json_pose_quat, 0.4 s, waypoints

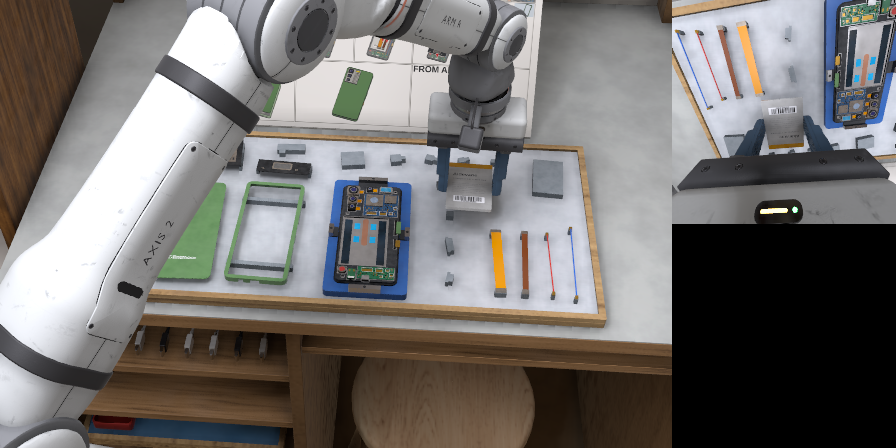R 612 -328 70, 1 -1 -100, -7 100 -1, 54. Base. Camera -281 -346 912, 68 14 -72, 19 -98 -1
{"arm": {"position": [0.612, -0.328, 0.070], "rotation": [0.003, -0.034, 0.999, -0.004], "gripper": 0.054}, "base": [0.000, 0.000, 0.000]}

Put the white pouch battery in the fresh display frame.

{"arm": {"position": [0.553, -0.247, 0.066], "rotation": [-0.001, -0.021, 1.000, 0.001], "gripper": 0.044}, "base": [-0.001, 0.000, 0.000]}
